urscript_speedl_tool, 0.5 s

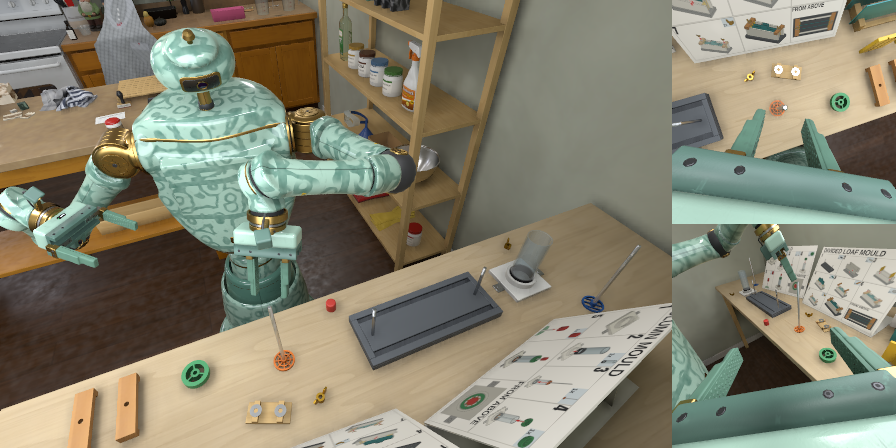R -482 510 512, 94 27 -22, -20 -11 -97, 110. L -140 529 398, -6 91 -41, -99 -1 13, 46. Base. Camera 770, -2 68 73, 100 3 0

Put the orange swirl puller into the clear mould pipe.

speedl(in_tool([0.000, 0.000, 0.000, 0.00, 0.00, 0.00]), a=5) # right
rq_move(0) # right
speedl(in_tool([-0.002, -0.001, 0.084, 0.00, 0.00, 0.00]), a=5) # left
rq_move(147) # left
set_base([0.000, 0.000, 0.000])
